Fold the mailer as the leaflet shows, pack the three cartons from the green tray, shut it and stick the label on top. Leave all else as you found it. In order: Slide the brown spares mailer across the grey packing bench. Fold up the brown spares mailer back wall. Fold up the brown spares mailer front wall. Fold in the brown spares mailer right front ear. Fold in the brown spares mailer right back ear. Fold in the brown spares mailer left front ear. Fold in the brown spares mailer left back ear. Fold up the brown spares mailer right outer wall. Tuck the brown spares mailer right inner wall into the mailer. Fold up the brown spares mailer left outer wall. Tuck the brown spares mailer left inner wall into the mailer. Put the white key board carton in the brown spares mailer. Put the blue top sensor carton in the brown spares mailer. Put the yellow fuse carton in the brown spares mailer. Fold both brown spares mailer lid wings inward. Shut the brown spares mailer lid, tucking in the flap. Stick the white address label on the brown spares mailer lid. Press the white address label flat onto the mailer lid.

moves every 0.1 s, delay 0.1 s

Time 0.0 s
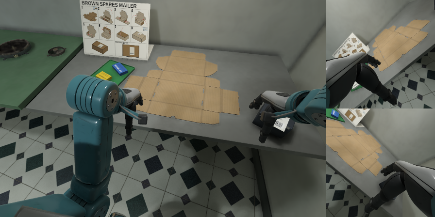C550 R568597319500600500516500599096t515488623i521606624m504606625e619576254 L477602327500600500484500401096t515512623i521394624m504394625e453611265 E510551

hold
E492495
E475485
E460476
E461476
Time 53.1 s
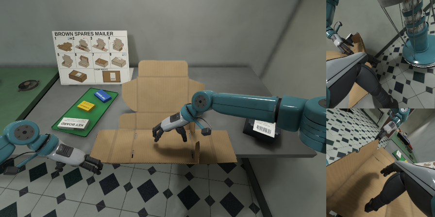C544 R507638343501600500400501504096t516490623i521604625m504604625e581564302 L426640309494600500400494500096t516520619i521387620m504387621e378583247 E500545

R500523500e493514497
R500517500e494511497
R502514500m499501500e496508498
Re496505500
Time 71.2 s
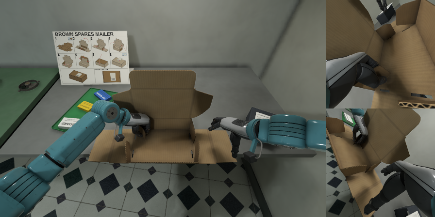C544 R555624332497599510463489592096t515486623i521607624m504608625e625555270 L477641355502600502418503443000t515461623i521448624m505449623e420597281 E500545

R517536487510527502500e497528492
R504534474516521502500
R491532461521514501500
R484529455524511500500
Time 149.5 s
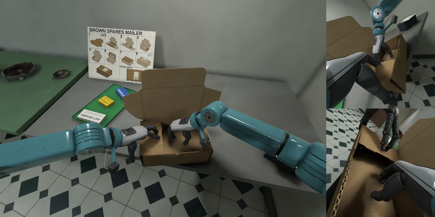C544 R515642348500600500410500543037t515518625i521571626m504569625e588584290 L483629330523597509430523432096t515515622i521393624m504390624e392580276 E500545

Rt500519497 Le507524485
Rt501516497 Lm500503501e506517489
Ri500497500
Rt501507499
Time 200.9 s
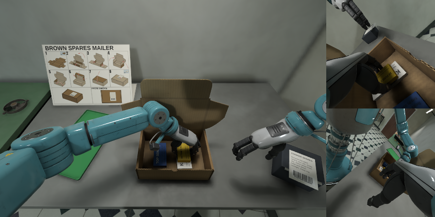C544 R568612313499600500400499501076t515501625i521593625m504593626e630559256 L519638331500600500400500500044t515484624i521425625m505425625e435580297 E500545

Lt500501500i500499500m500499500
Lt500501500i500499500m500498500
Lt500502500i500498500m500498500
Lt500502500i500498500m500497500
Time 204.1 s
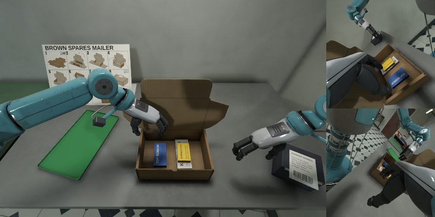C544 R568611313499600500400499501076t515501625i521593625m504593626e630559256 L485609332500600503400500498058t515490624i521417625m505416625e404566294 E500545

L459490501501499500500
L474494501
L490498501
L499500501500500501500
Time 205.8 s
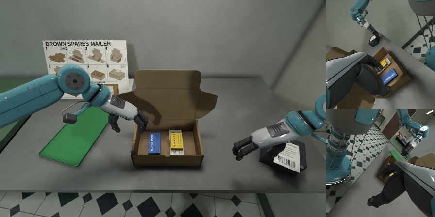C544 R568612313500600500400500501076t515501625i521593625m504593626e630559256 L472606332500600505400500497058t515490624i521417625m505416625e393563286 E500545

hold
L500500500
hold
hold
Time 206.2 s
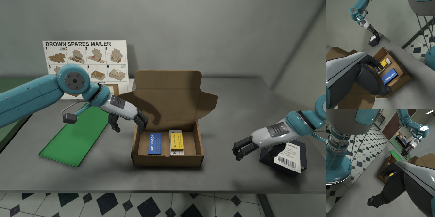C544 R568611313500600500400500501076t515501625i521593625m504593626e630559256 L472605332500600505400500497058t515490624i521417625m505416625e393563287 E500545

R489489511503500502500 L499487506503500497500t500503500i500497500m499497500
R478478523505500504500 L497475512506501494500t500509500i500491500m499492500
R473472529506500505500 L496469515507501492500m500492500
R473472528506500505500 L496470515507501492500
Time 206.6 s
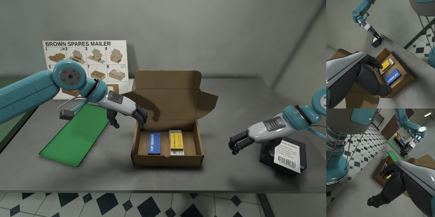C544 R562606319496600505400496501076t515501625i521593625m504593626e627562263 L471599335505599511400506498069t515495624i521411625m504411626e392562286 E500545

R473473527507500506500 L497470515507500492500
R473473528507500506500 L497470515507501492500m500499500
R473473528507500505500 L497473515507502493500
R473473528506500505500 L498478516507505495500
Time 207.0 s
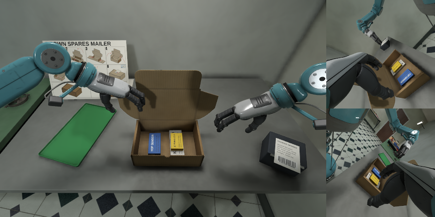C544 R551594331488598514401488500076t515501625i521593625m504593626e620564273 L470586342517596520401517501075t515499624i521408625m504408625e391560286 E500545

R474474527506500505500 L500489517505510499500
R475475527506499505500 L502499518503515502500
R479482527506493503500 L503505519502518503500
R484491527505487501500 L503506519502518504500
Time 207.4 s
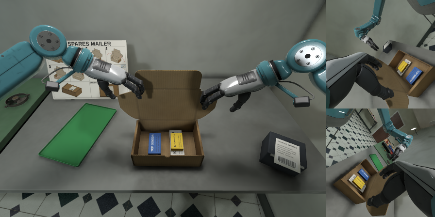C544 R539583343481596522402481497076t515501625i521593625m504593626e611564284 L470582349522595523403518518076t515499624i521408625m504408625e399559292 E500545

R491499526504480498500 L502506519503518504500
R495505526504476495500 L502506518503517504500
R497507526504474494500 L501508515502514504500
R498508525503475494500 L500511511501509503500
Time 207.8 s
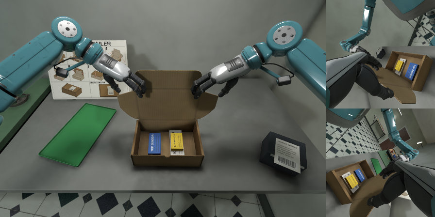C544 R535584353478595521407486467076t515501625i521593625m504593626e596560297 L471585357523595521410512542076t515499624i521408625m504408625e411556300 E500545

R499513519502482495500 L500515507501504502500
R500519513501490497500 L500517505
R501523508501496498500 L500518504
R501523506 L500516503500500500500
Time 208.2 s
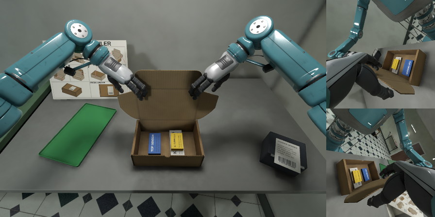C544 R535590361479596518416491446076t515502625i521593625m504593626e584557303 L471591360522596520413510548076t515499624i521408625m504408625e415557301 E500545

R501516504 L500510502e501501500
L500504501
R500500500
hold
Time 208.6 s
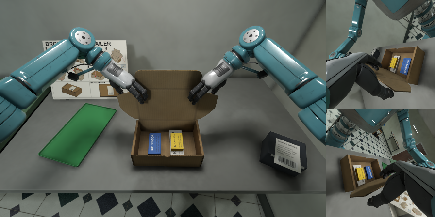C544 R535595362479596518416492446076t515502625i521593625m504593626e583558303 L471594361522596520413510548076t515499624i521408625m504408625e416557301 E500545

hold
R500499498499509503500e516505493 L500499498499492497500
R499498496499517505500 L501498497499484495500
R499498494499520506500 L502497495498481494500
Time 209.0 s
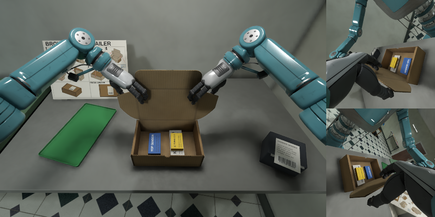C544 R535595361479596519412490453076t515502625i521593625m504593626e589561300 L471594360522595521410512541076t515499624i521408625m504408625e411560299 E500545

R498497494499520507500 L502497495498481494500
R498497495498521507500 L503497495498480494500
R498497494498521507500 L504497495497480494500t501500500
R496497492497520507500 L505497493496481493500
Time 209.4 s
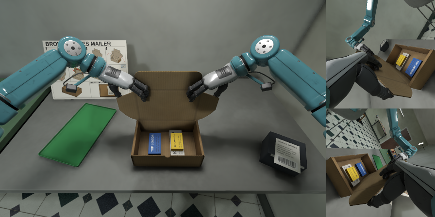C544 R534593359477594524404481481077t514501624i521593625m505593626e599567293 L472593358523594525403520514076t513499624i521408625m505408626e402564293 E500545

R494497491495520507500 L506497492495481493500e482502487
R492497492495520507500t503501500 L507497492495481493500t504499500m498499499
R490497493496520508500m498501499 L509497493496481492500t504498501
R488497493496519510500t504502500 L512497493496482490500m498497500
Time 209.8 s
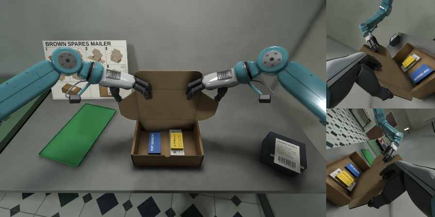C544 R532592356475594525404472510077t513500624i521593625m505591626e606570286 L475592355525594525405529486076t513500624i521408625m505410625e395565288 E500545

R486497494496518512500e511506487 L515496494497484487500t505498501m498496500
R484496495498514515500m499503500e508508488 L517496495499487485500
R485495496500511516500t504503500 L514496496501491484500t505497500m499497500
R503495496500507512500 L494495497500494489500
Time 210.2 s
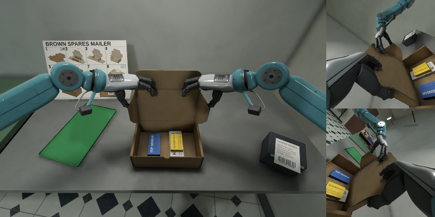C544 R526591354465589528416457532078t514499624i521593625m504592625e609573281 L481590353536589529417545467077t515500624i521408625m503408625e392569283 E500545

R524495496499504507500t504504501 L471495497498497495500t504496500
R537495498495503502500 L460495499494498500500m500499500
R539496500491503499500 L461497501490498502500
R538497505486503497500 L464498505487497503500t499500500m501501500
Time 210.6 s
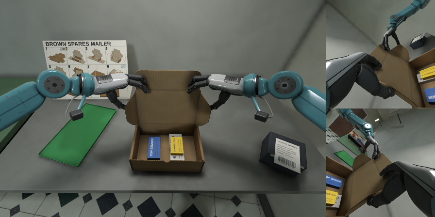C544 R535588353459587527422452539075t517503625i521593625m504593625e616572275 L471588352541588526422548461075t518497624i521408625m503406625e386567278 E500545

R534498507484502497500t499499500m500500501 L468498507485497503500t497501500
R521498504489501498500t497498500 L480498504490499502500t497502500m501502500
R508499501m501499500 L493499501496500501500
hold
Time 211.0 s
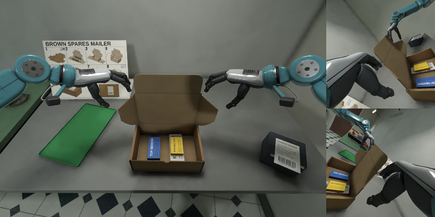C544 R546588354462592512421461548076t516502625i521593625m503593626e616568276 L460588353538592513422539452075t516498624i521408625m504407625e385565278 E500545

L500500500
hold
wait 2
R499500500 L500500501
hold
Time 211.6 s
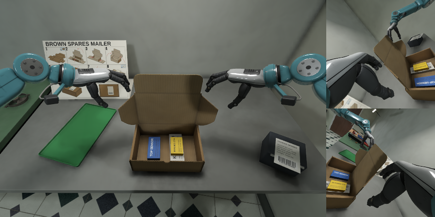C544 R546587354463592512421462548076t515501625i521593625m504592625e616568277 L460588353537592513422539451076t516499624i521408625m504408625e385565278 E500545

L500500501
hold
hold
R504483494498510499500t500501500i501496500m500497500 L486496485498499502500t500497500i500503500m500503500e486490487
R508466488496519498500t500507500i501491500m500492500 L473493470496497503500t500491500i500509500m500509500
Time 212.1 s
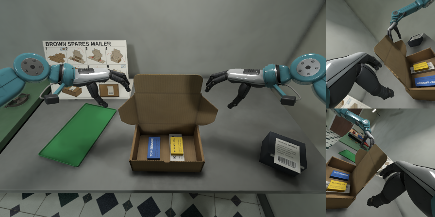C544 R546587353463592512422462549076t515501625i521593625m504592625e618567275 L459588353537592513421538451076t516499624i521408625m504408625e383563276 E500545

R507457486496524496500t500511500i500487500m500488500 L472498462495494503500t500488500i500513500m500512500
R499462489496524495500t500510500i500487500m500488500 L480510463494492503500t499488500i500512500m500512500
R484471498495524494500t500510500i500488500m500488500 L489524466492489503500t499489500i500512500m500512500
R469477505496525493500t500510500i500495500m500493500 L496533466492486502500t500490500i500510500m500511500
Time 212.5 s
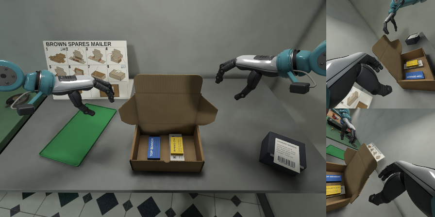C544 R548572349474595518441470575052t515511625i521578625m504579625e621557276 L449589338531595509425530441050t515486624i521422625m504421625e373558262 E500545

R461479509496526491500t500509500i500495500m500495500 L499537464492485501500t500491500i500505500m500505500
R460480510495526491500t500501500m500498500 L502537465492485500500t500497500i500503500m500504500
R460481510494525492500t501514497i500487498m500493499 L513533472492484499500t500497500
R459484510495524494500t500503500i500499500m500498500 L527527480492484499500t501495499i500505499m500503499
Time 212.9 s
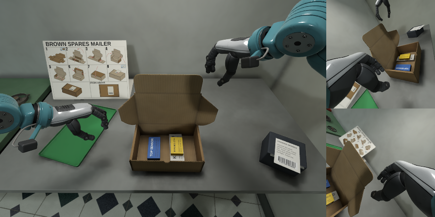C544 R533563352493598517468481593038t515519625i521572625m504573625e602550296 L450604324529596504439522423033t515478624i521430625m504430625e370558253 E500545

R459494509497520497500t501513498i500494499m500496499e447481530 L539521487493484499500t500499500i500501500m500501500
R460505508499515500500t499496501i500505501m500502501 L545518491493483498500
R461511508500512501500 L548517493494483497500m500499501
R463511508500510501500 L548517494494483497500i500499500e538545526
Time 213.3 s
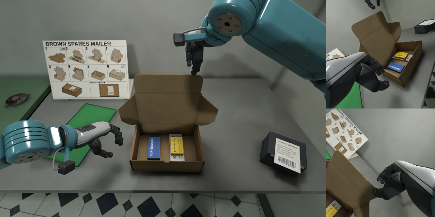C544 R516562356500599514494486599027t516527624i521568625m504570625e581545305 L466613318530595501460514410030t515476624i521431625m504431625e379574262 E500545

R476507505500506501500 L546519496495484497500
R491502502 L541521498496485498500
L527515499498491499500
hold
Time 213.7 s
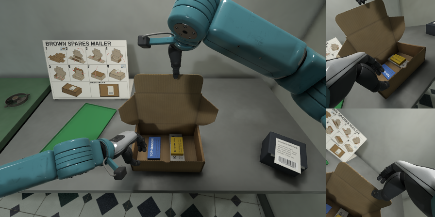C544 R508564357500599514501486599033t515523625i521571625m504571626e574545307 L484621316534594501481508402031t515476624i521431625m504430626e395589269 E500545

R499500500500500500500 L500500500500499500500
hold
L500500500
hold
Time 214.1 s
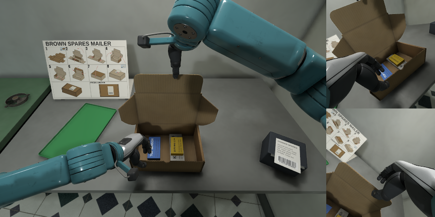C544 R508564357500599514501486599033t515523625i521571625m504571626e574545307 L485621316534594502482508402031t515476624i521431625m504430626e395590269 E500545

R500502499t500504500i500497500m500496500 L499502500t500497500i500502500m500503500
R500510499t500506500i500495500m500494500 L499511501500501500500t500495500i500504500m500506500
R501518499t500506500i500495500m500494500 L499520501t500495500i500504500
R501522500t500505500i500495500m500494500 L500524501500501500500t500495500i500504500m500506500
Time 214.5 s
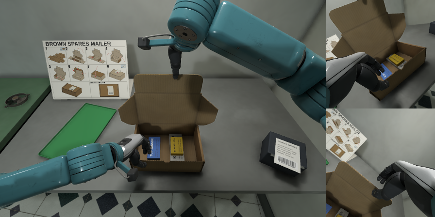C544 R508565357500599514501486599028t515526625i521568625m504568626e574546307 L485623317534594502482508402026t515474624i521433625m504433626e395590268 E500545

R501521500t500505500i500495500m500494500 L500521500t500496500i500504500m500506500
R500514500t500504500i500495500m500494500 L500514499t500496500i500504500m500506500
Rt500505500i500495500m500494500 L500505500t500495500i500505500m500506500
Rt500505500i500495500m500494500 Lt500495500i500505500m500506499
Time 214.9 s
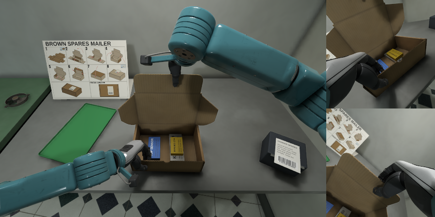C544 R508573357500599514501486599013t515532625i521561625m504560626e575551306 L485632317534594501481508402013t515468624i521438625m504441626e395593265 E500545

Rt500505500i500495500m500494500 Lt500495500i500505500m500506499
Rt500505500i500494500m500494499 Lt500495500i500505500m500505500
Rt500505500i500494500 Lt499500500i500505500
Rt500502500m500498500 Lt500501499i500505500m500502500
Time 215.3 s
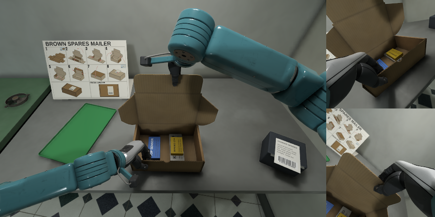C544 R508573357500599514501486599003t515537625i521556626m504554626e575551306 L485632317534594501481508402004t515464625i521443625m504448625e395593265 E500545

Rt501508497i499496498m500497498 Lt500496499i500501500
Rt501515494i499492496m500494497 Lt501489497i499504498m500502498
Rt502520491i499490494m500492495 Lt501483495i499507496m500504498
Lt502482493i499511495m500505497
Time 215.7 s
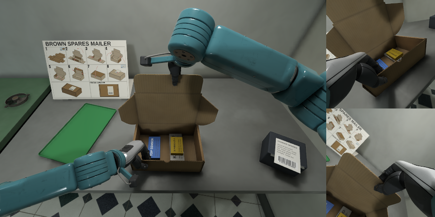C544 R508573357500599514501486599000t515539624i521553625m504553626e575551306 L485632317534594501481508402000t515462624i521446625m504449625e395593265 E500545

Rt502519493i499489495m501491496 Lm500506497
Rt502518493
L500499500t501483494
Li499512495m501506497
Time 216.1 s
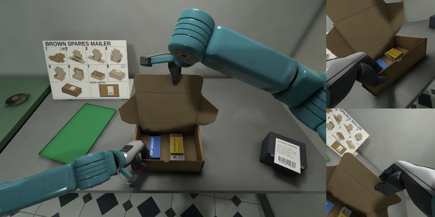C544 R508573357500599514501486599000t515540624i521553625m504552626e575551306 L485632317534594501481508402000t515461624i521447625m504449625e395593265 E500545

Lt501482493
hold
hold
L500502500
L500505500
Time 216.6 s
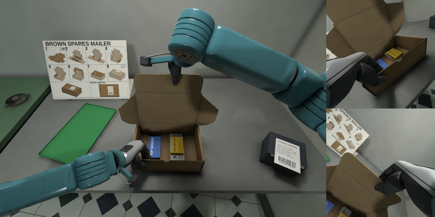C544 R508573357500599514501486599000t515540624i521553625m504552626e575551306 L485631317534594501481508402000t515461624i522447625m504449625e395593265 E500545

R500500497503500500500
R500501494506500500500 L500504499
R500501489512500500500
R500502485517501500500e510506497
